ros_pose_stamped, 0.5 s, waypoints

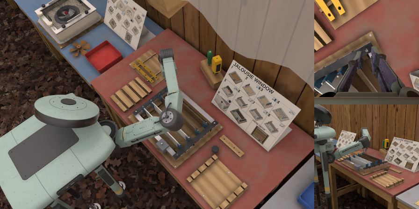R 717 94 97, 1 1 -100, 87 -49 0, 23. Base. Camera 140 -767 1520, 25 47 -85, 77 -63 -12
pose: {position: {x: 0.7165, y: 0.0939, z: 0.0969}, orientation: {x: -0.862, y: -0.507, z: -0.005, w: 0.001}}
gripper: {position: 0.0227}
base: {forward: 0.0000, left: 0.0000, turn_left: 0.000}

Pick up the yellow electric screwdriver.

pose: {position: {x: 0.7384, y: 0.0890, z: 0.1969}, orientation: {x: -0.839, y: -0.544, z: -0.001, w: 0.000}}
gripper: {position: 0.0617}
base: {forward: -0.0004, left: -0.0004, turn_left: 0.000}
